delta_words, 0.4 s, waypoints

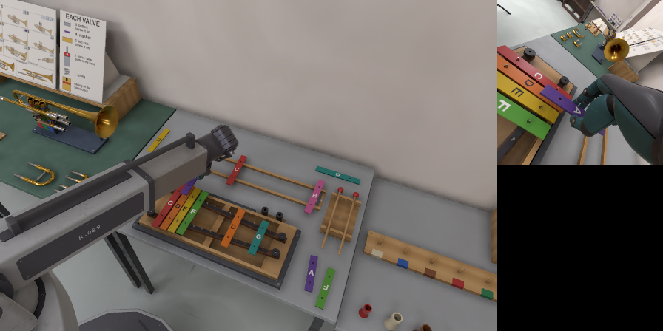R -175 907 724, 0 100 1, -92 0 39, 18, tips 15 30 122, 24 62 123, 7 63 123, -8 28 65, -17 31 57. Base. Camera 1000, 0 76 65, 100 -1 0

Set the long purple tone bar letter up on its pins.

R right 37 down 1 near 96 tipnear 1 close 15t502518493i499491498m499491496r500500499l501499501
